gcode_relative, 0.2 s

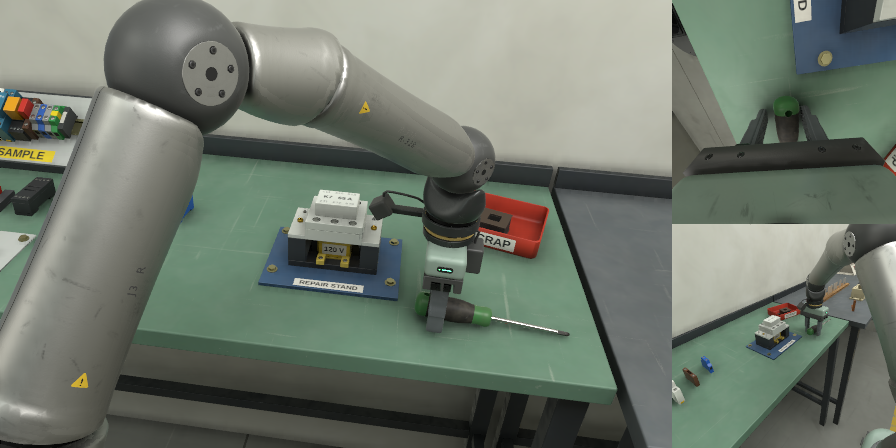R 467 -332 14, 0 0 -100, 100 -6 0, 48. Camera -161 -262 535, 84 9 -54, 14 -99 4

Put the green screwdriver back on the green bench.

G4 P0
